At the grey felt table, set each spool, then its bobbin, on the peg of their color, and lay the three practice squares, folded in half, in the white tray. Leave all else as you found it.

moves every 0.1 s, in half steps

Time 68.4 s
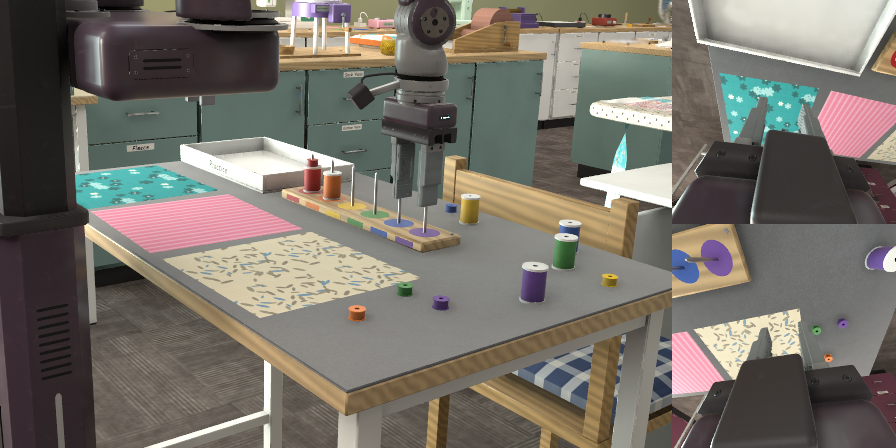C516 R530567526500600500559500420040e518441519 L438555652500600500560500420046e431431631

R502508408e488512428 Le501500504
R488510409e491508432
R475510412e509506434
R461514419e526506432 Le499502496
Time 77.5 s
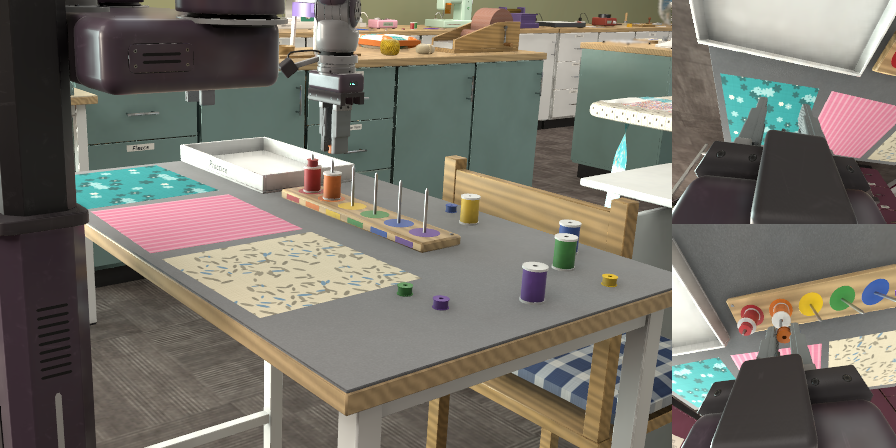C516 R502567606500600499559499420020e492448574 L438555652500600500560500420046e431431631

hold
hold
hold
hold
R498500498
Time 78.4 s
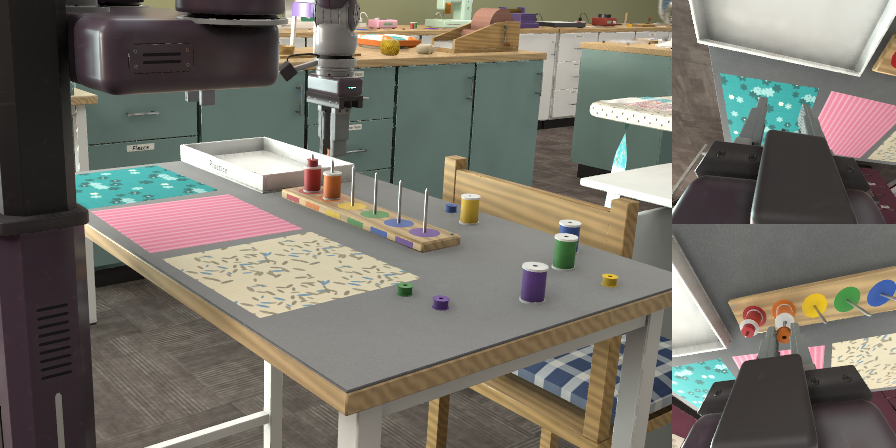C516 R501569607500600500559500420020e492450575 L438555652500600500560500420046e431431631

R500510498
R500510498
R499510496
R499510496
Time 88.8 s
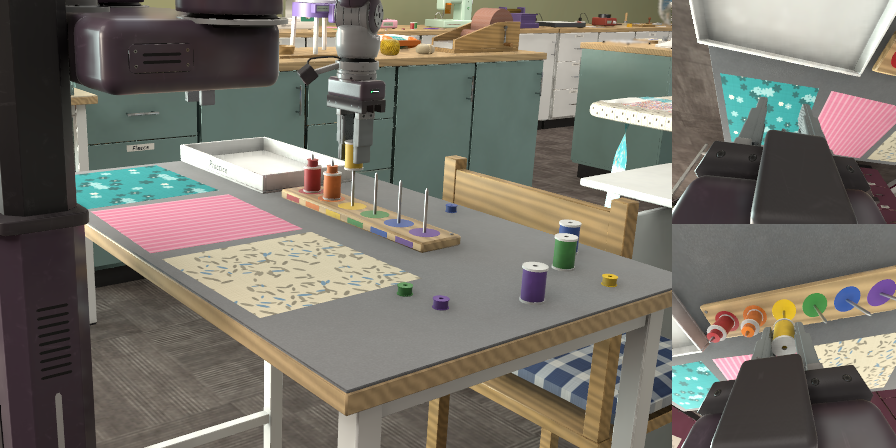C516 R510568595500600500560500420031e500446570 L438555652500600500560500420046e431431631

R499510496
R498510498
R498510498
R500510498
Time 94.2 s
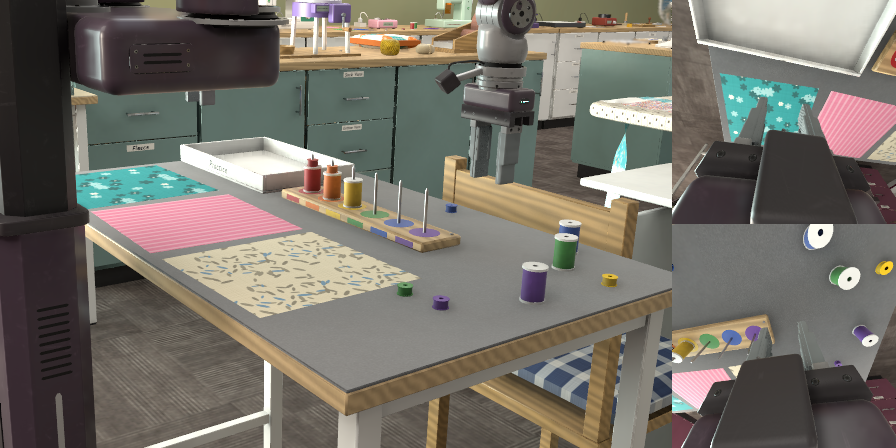C516 R561564548500600500560500420040e534444536 L438555652500600500560500420046e431431631

R563500438
R563500438
R563500438
R563500436
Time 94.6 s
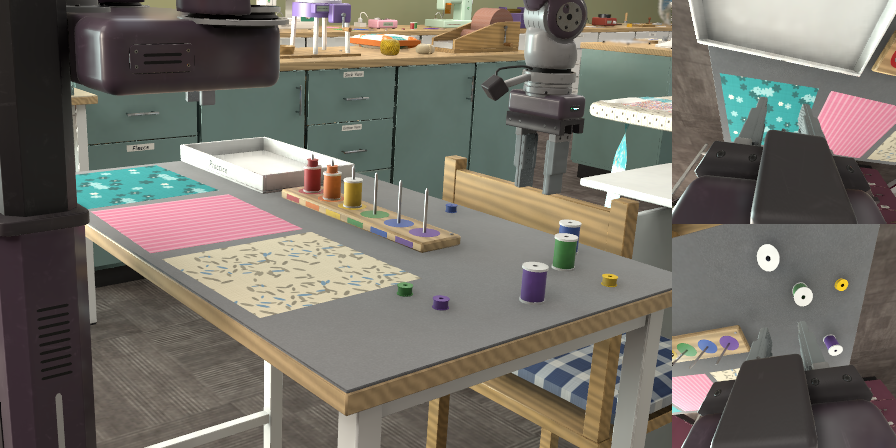C516 R573564537500600500560500420040e540447526 L438555652500600500560500420046e431431631

R563500436
R565502439
R563504440
R558520443
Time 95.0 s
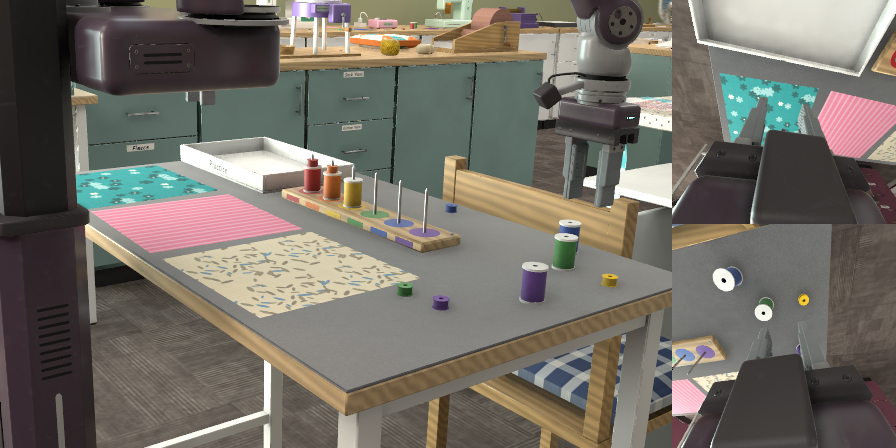C516 R589565523500600500560500420040e545453517 L438555652500600500560500420046e431431631

R550540452
R532558466
R516568483500500498500
R505560495
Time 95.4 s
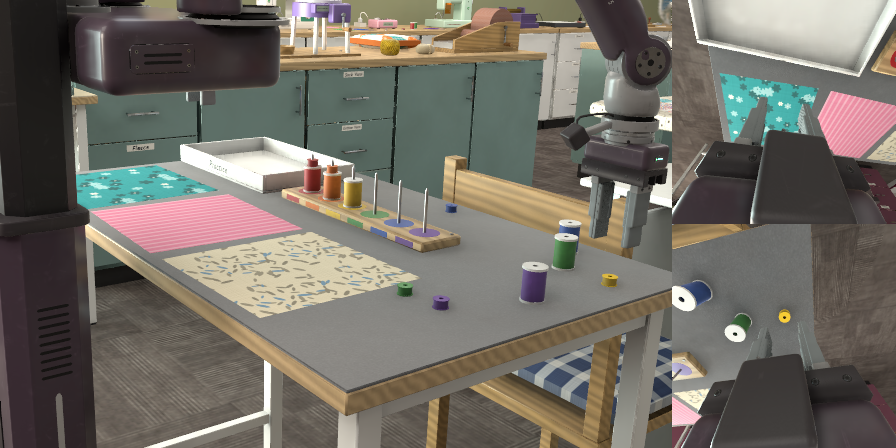C516 R595578517499600500560501420040e550467512 L438555652500600500560500420046e431431631

R500544498
R498522500
hold
hold
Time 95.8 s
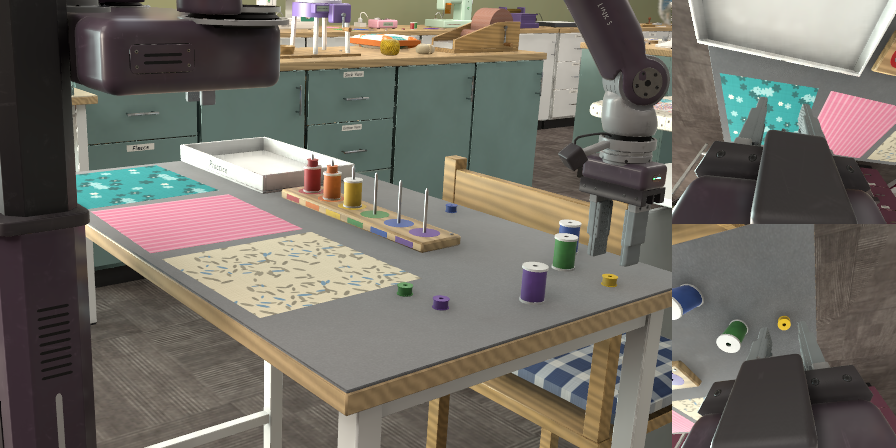C516 R595582517500600500560500420040e550472512 L438555652500600500560500420046e431431631

hold
R498500500
hold
R498502500
R498506498
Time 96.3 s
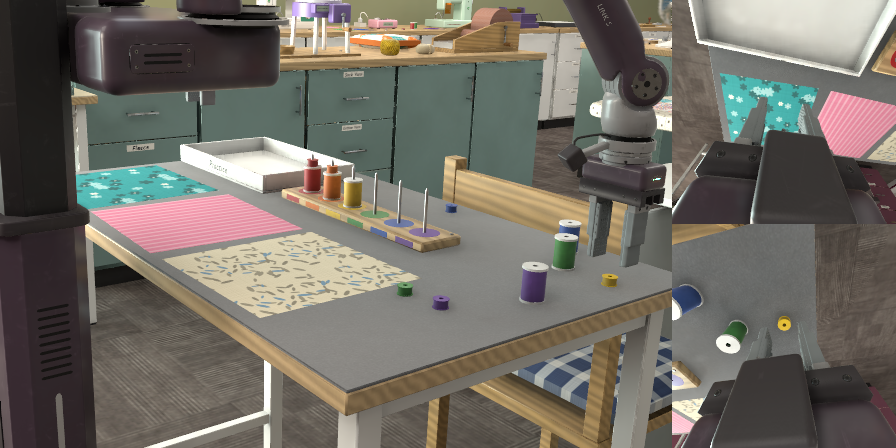C516 R595583517500600500560500420040e550472512 L438555652500600500560500420046e431431631

R498514498
R498522498
R498526500
R498524500
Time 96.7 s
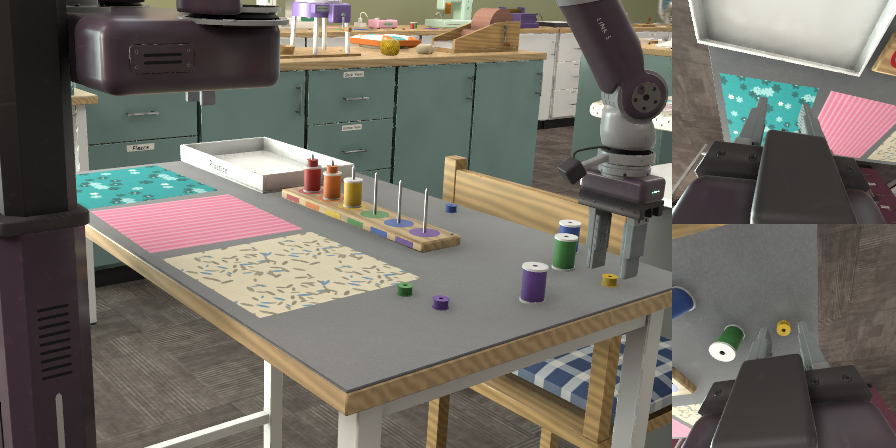C516 R596587517500600500560500420040e551477512 L438555652500600500560500420046e431431631

R498520500
R498512500
R498506500
hold
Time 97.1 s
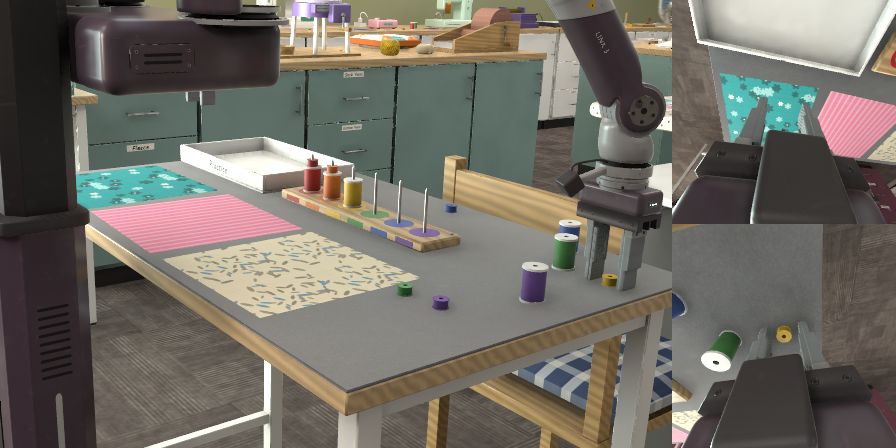C516 R595591517500600500560500420040e551480512 L438555652500600500560500420046e431431631

hold
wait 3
R498496500
hold
hold
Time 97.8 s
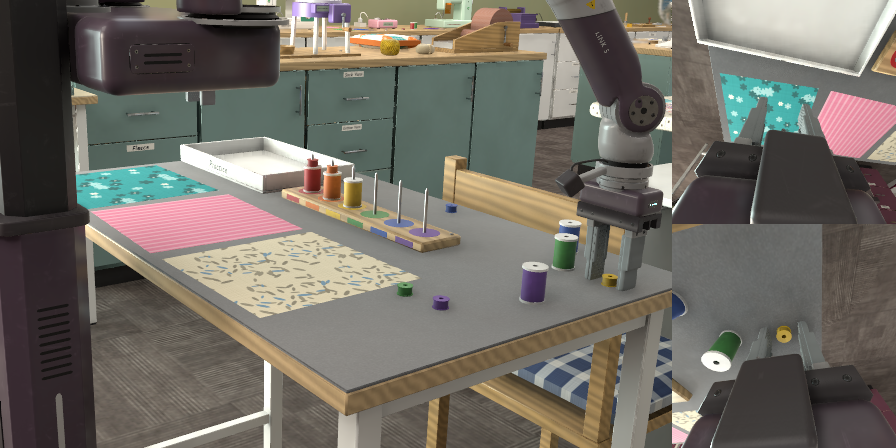C516 R595591517500600500560500420040e551480512 L438555652500600500560500420046e431431631

hold
R498498500500500500497
hold
R498498500500500500497
hold
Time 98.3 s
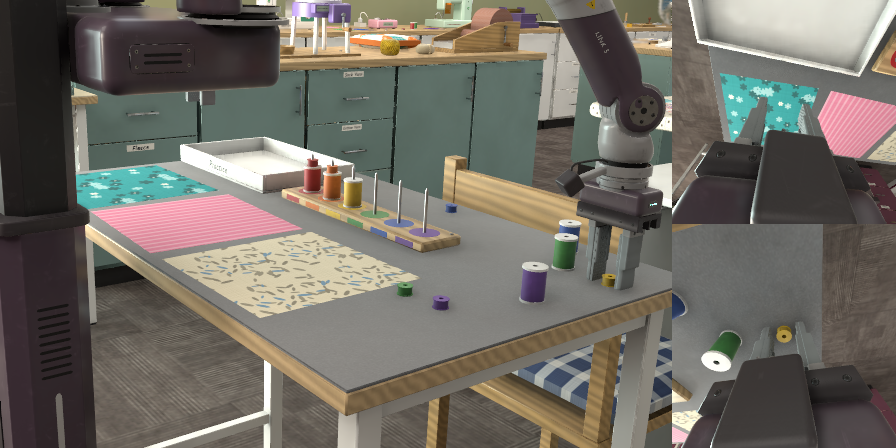C516 R595591517500600500560500420034e551480512 L438555652500600500560500420046e431431631

R498498500500500500497
hold
R498498500500500500497
hold
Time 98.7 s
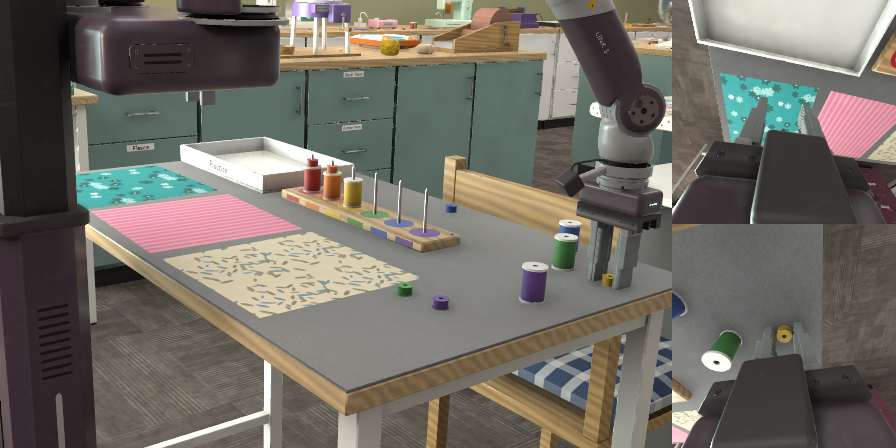C516 R595591517500600500560500420028e551480512 L438555652500600500560500420046e431431631

R498498500500500498497
hold
R498498500500500500497
hold
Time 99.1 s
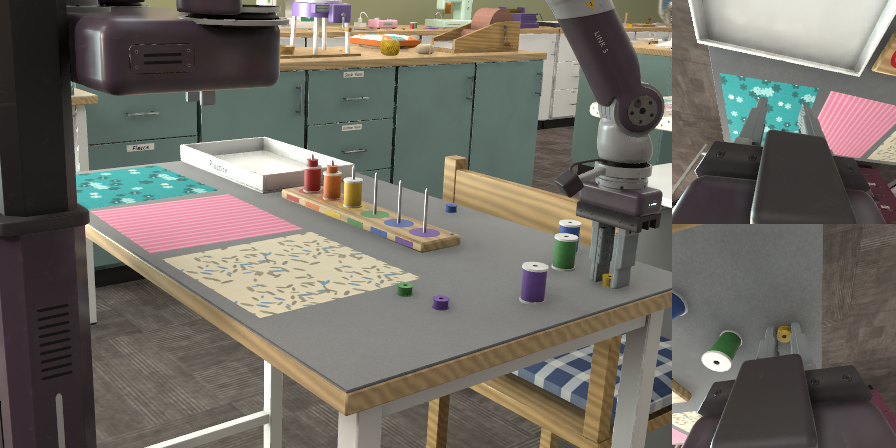C516 R595591517500600500560500420022e551480512 L438555652500600500560500420046e431431631

R498498500500500500497
hold
R498498498500500500497
hold
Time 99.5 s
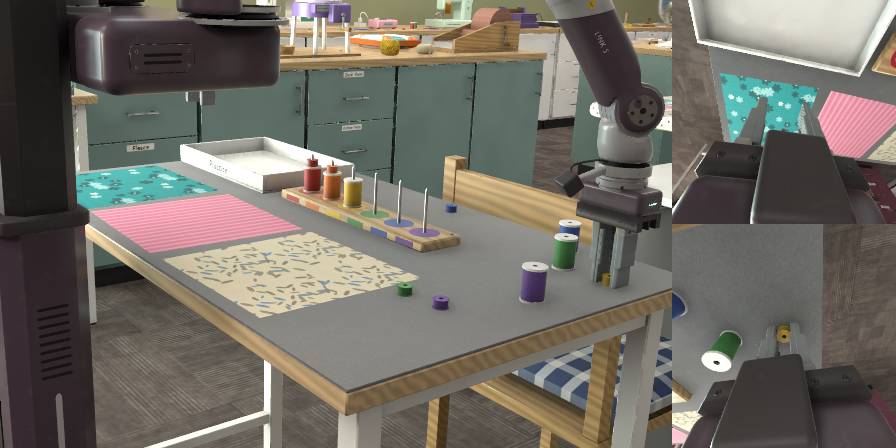C516 R595591517500600500560500420020e551480512 L438555652500600500560500420046e431431631

R498498500
hold
hold
R498484500
R498466500
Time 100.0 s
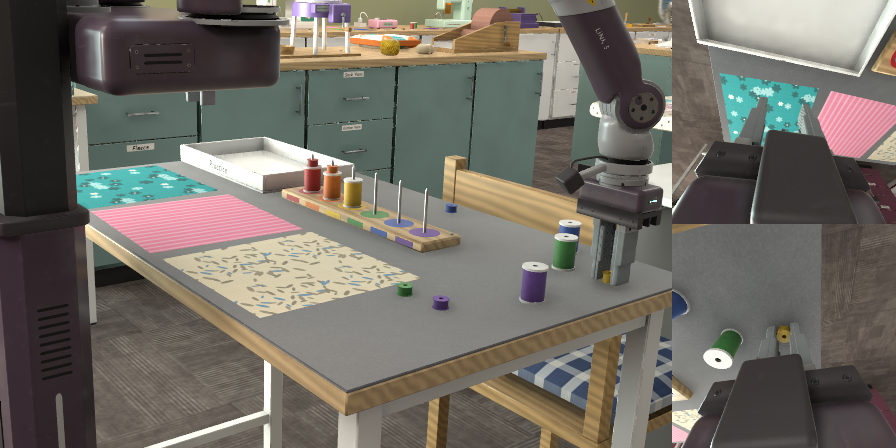C516 R596589517500600500560500420020e551479512 L438555652500600500560500420046e431431631

R498446500
R496430499
R493420505
R485418511
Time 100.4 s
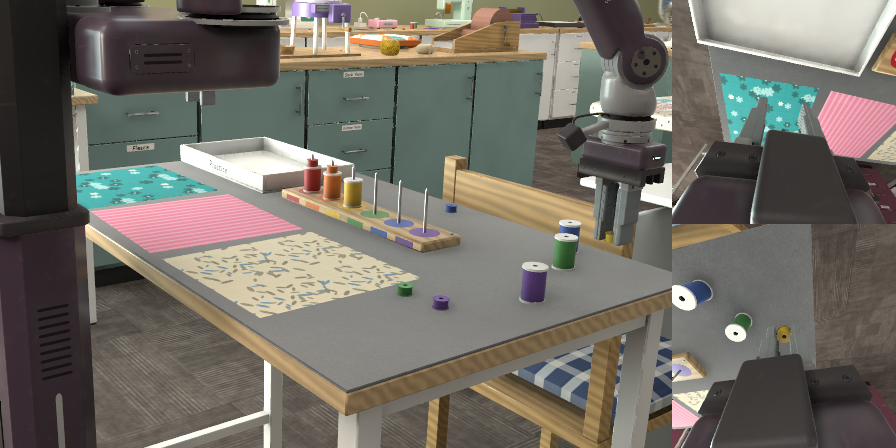C516 R594574518501600500560500420020e549466512 L438555652500600500560500420046e431431631

R470430526
R453446543
R441468554
R436486557
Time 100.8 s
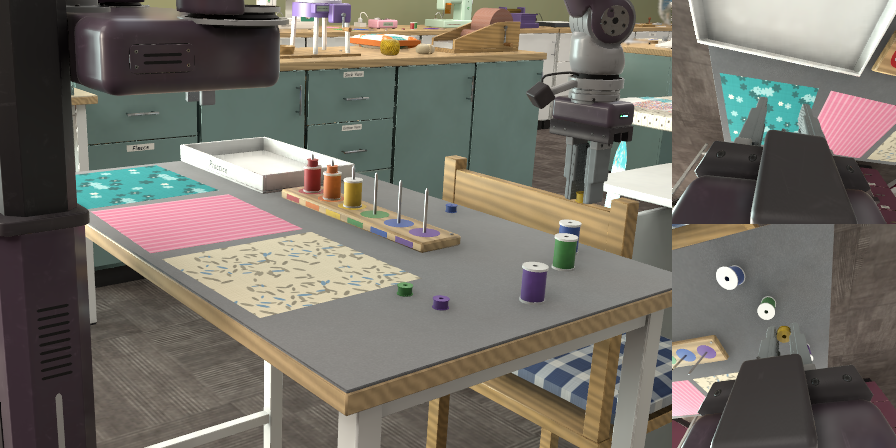C516 R584565527501600500560499420020e544452517 L438555652500600500560500420046e431431631

R433496559
R435498559
R433498559
R433498559
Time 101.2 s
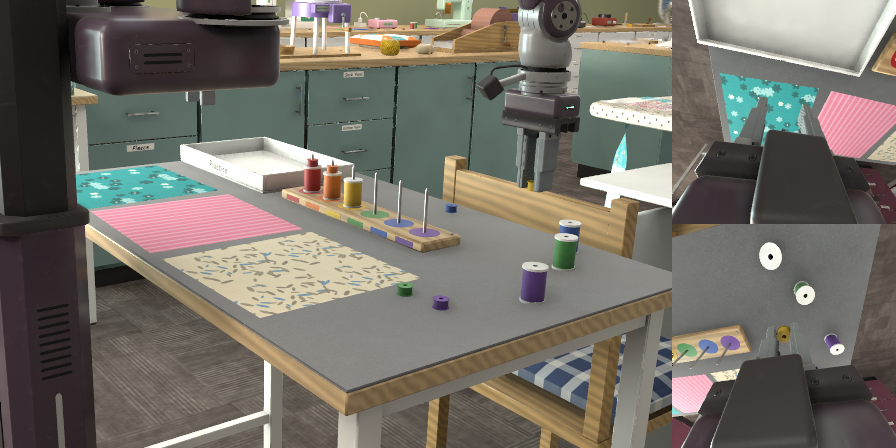C516 R572564538501600500559499420020e539447527 L438555652500600500560500420046e431431631

R433500561
R433500561
R433500559
R435500559
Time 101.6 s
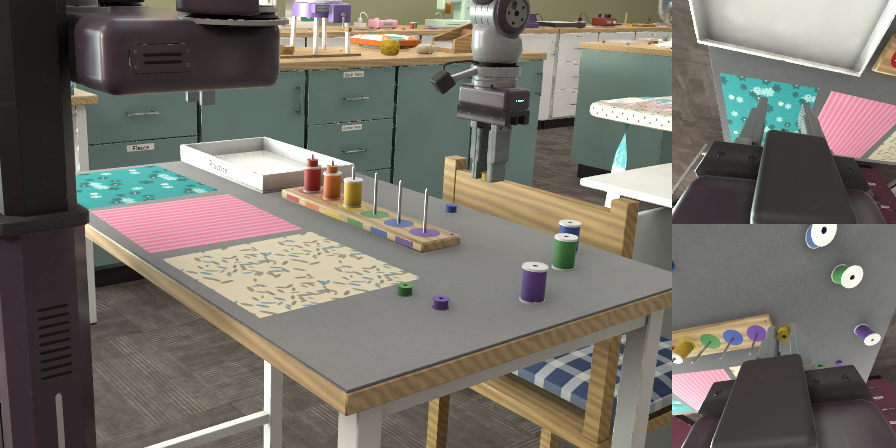C516 R558564551501600500560499420020e532444537 L438555652500600500560500420046e431431631

R433500559
R435498559
R433498559
R433500559
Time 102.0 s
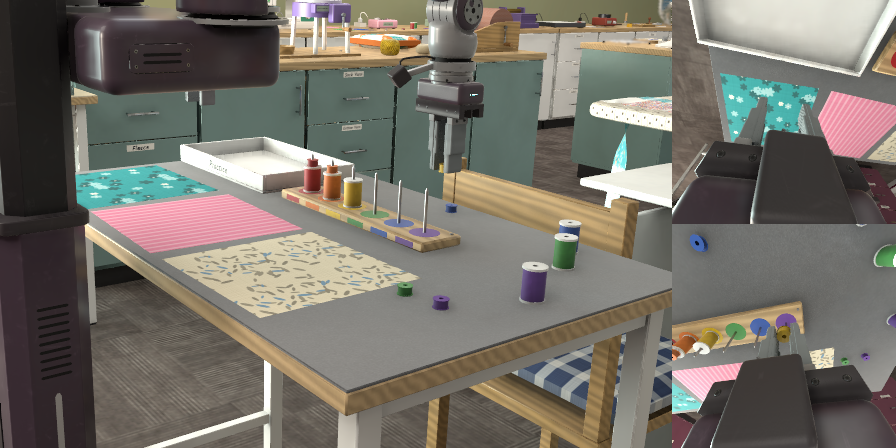C516 R543564565501600500560499420020e524442547 L438555652500600500560500420046e431431631

R433500559
R435500559
R435500559
R435498559
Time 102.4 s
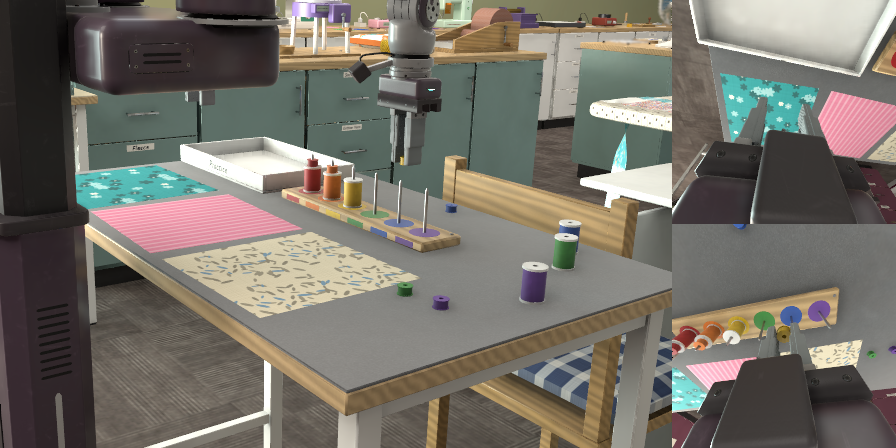C516 R529565578501600500560499420020e514442557 L438555652500600500560500420046e431431631

R435498559
R436500557
R438504556
R443508551
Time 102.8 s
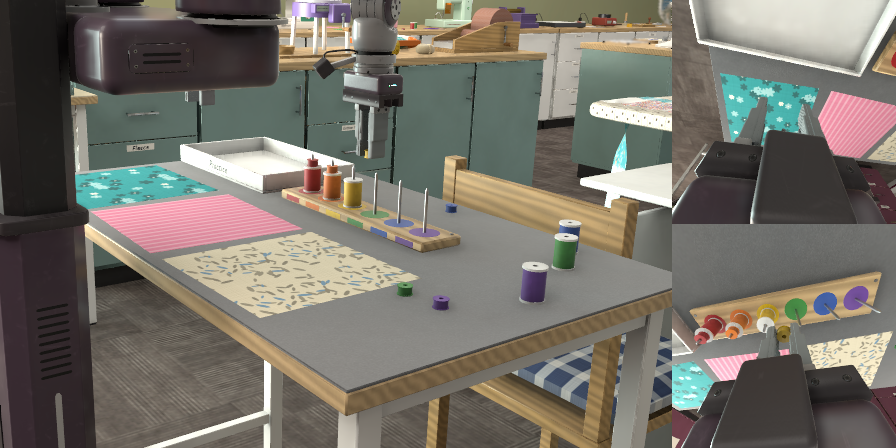C516 R515565590501600500560499420020e504443564 L438555652500600500560500420046e431431631

R457510537
R472510524
R485506511
hold
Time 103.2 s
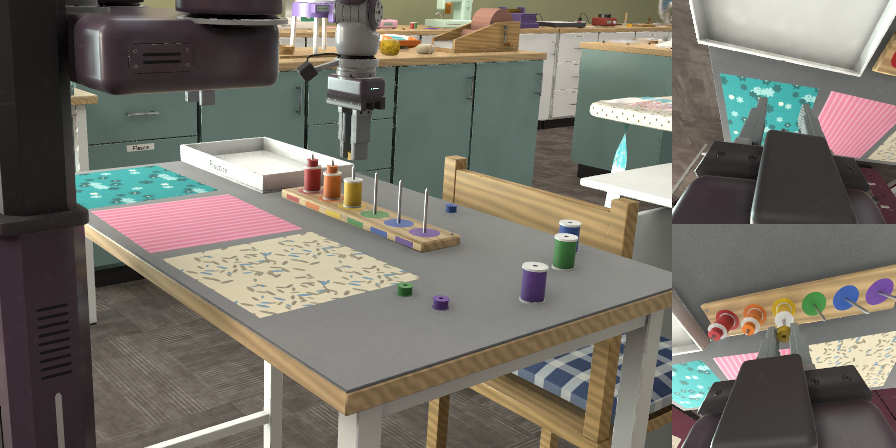C516 R510567595500600500560500420020e499446568 L438555652500600500560500420046e431431631

hold
R500498498
hold
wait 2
R501500496
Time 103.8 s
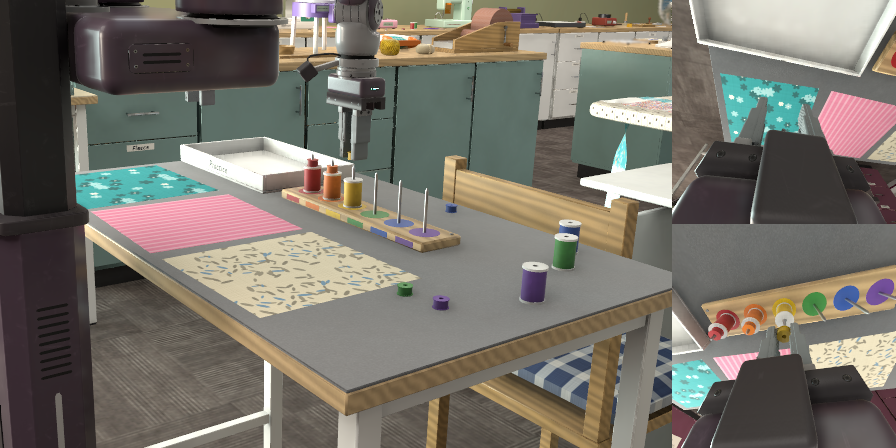C516 R510567595500600500560500420020e499446568 L438555652500600500560500420046e431431631

hold
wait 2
R500500498
R500504498
R500508498
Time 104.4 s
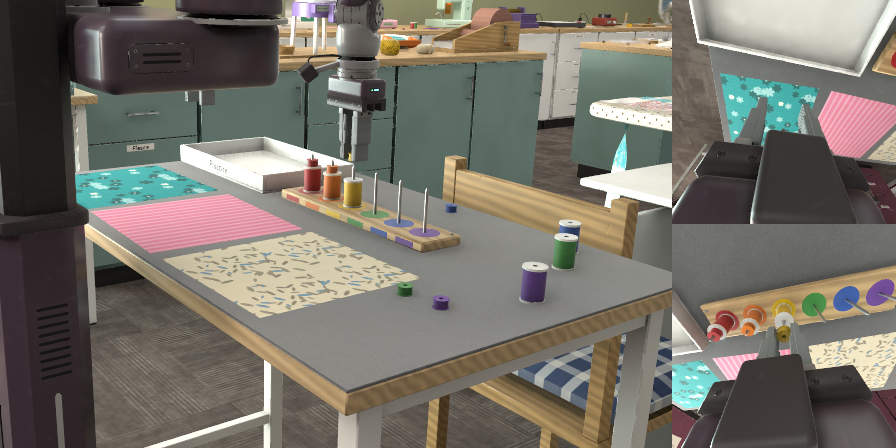C516 R510568595500600500560500420020e499447569 L438555652500600500560500420046e431431631

R500510498
R499510496
R499510496
R498510498
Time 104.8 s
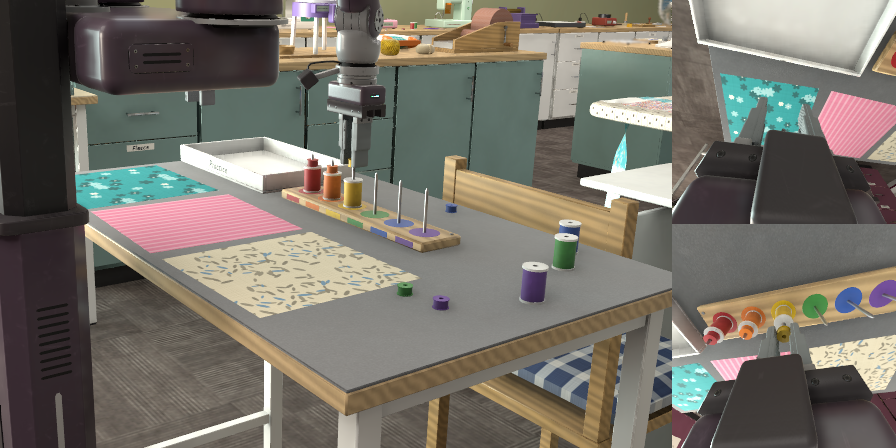C516 R510570595500600500560500420020e500449569 L438555652500600500560500420046e431431631

R500510498
R500510498
R500510498
R498510498
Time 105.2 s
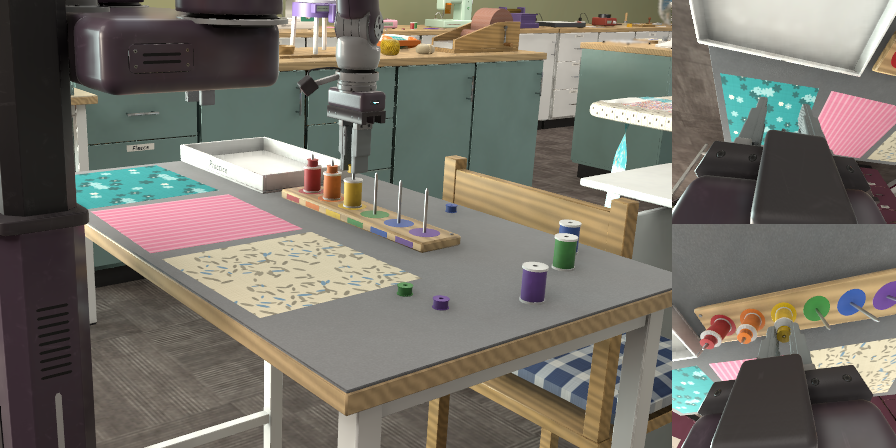C516 R511573595500600500560500420020e500451570 L438555652500600500560500420046e431431631

R498510498
R500510498
R501508496
R499506496
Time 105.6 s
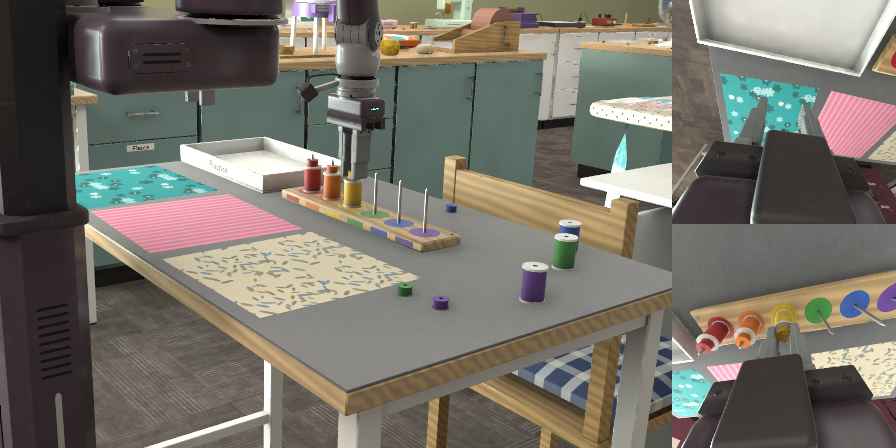C516 R510575595500600500560500420020e501453571 L438555652500600500560500420046e431431631

hold
hold
R500498498
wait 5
R498498498500500500527
